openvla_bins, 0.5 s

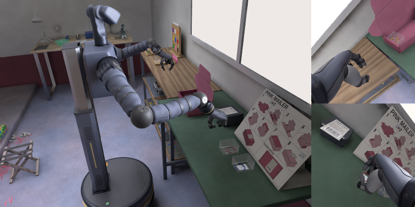R 321 128 1249, 8 87 48, 98 -17 14, 9, tips 18 30 107, 18 64 108, 6 44 75, -10 40 66, -21 39 60. L 86 -260 1798, 5 88 47, -100 8 -3, 29, tips 15 -24 124, 23 -69 125, 7 -69 125, -10 -40 66, -22 -39 59. Base. Camera 1601, -6 -88 -47

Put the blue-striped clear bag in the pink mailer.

149 173 46 126 123 129 22 128 128 128 128 128 128 128 128 128 128 128 128 128 128 128 128 128 128 128 128 128 78 128 128 128 128 128 128 128 128 128 128 128 128 128 128 128 128 128 128
